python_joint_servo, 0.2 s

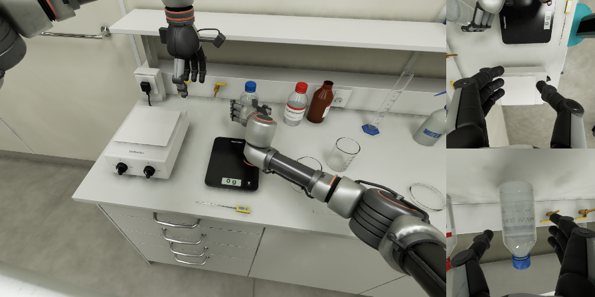R joints 56 4 -79 67 -11 -48 -12, 793 73 95, 90 24 -37, -26 97 0, 98, tips 0 -58 145, 23 58 147, 0 58 147, -23 58 147. L joints 108 36 -99 76 -77 96 -142, 609 223 285, 0 0 -100, -100 2 0, 56, tips 0 37 145, 23 -36 146, 0 -37 146, -23 -36 147. Torso joints 766. Base. Camera 127 18 595, 66 15 -74, 23 -97 0
right.servo_j([0.972, 0.061, -1.385, 1.166, -0.186, -0.835, -0.203])
right.gripper.move(0.098)
right.move_thumb(0.000, -0.058, 0.145)
right.move_index(0.023, 0.058, 0.147)
right.move_middle(0.000, 0.058, 0.147)
right.move_ring(-0.023, 0.058, 0.147)
left.servo_j([1.888, 0.631, -1.724, 1.321, -1.336, 1.667, -2.481])
left.gripper.move(0.056)
left.move_thumb(0.000, 0.037, 0.145)
left.move_index(0.023, -0.036, 0.146)
left.move_middle(0.000, -0.037, 0.146)
left.move_ring(-0.023, -0.036, 0.147)
torso.move(0.766)
base.move(0.000, 0.000, 0.000)

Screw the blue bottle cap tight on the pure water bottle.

right.servo_j([0.932, 0.141, -1.376, 1.386, -0.193, -0.967, -0.231])
right.gripper.move(0.100)
right.move_thumb(0.000, -0.059, 0.145)
left.move_middle(0.000, -0.036, 0.146)
